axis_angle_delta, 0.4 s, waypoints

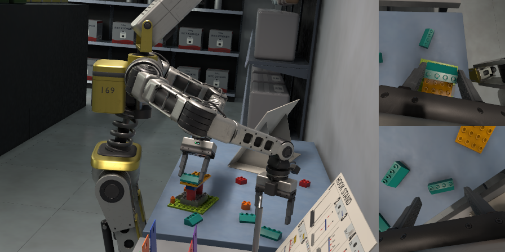R 461 -379 70, 0 0 -100, 79 -61 0, 88. L 224 -181 114, -22 -45 -86, -90 44 0, 62. Base. Camera 90 -1806 675, 7 97 -23, 100 -5 7

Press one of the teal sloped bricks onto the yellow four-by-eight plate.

right position: 0.0 0.0 0.0
left position: 0.1 0.2 -2.2; rotation: 0.99 -0.14 0.00 2.0; gripper: 5.3
base: 0.0 0.0 0.0
